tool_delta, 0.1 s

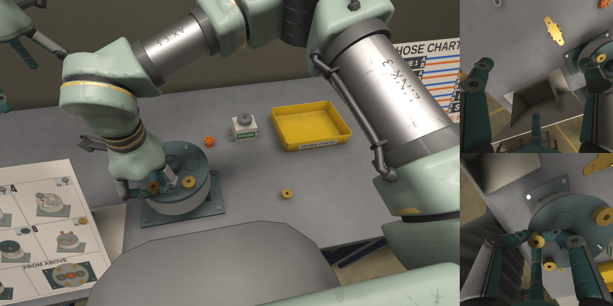R -156 408 228, 0 100 0, 67 0 75, 21, tips 0 -18 146, 15 10 146, -16 9 145. L -378 267 391, 0 100 0, 98 0 18, 142, tips 0 82 147, 71 -41 147, -71 -41 147. Camera 575, 0 79 61, 100 0 0

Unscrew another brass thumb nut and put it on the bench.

R500500499500500427485t500515493i484486489m520490489 L500500500500500500500
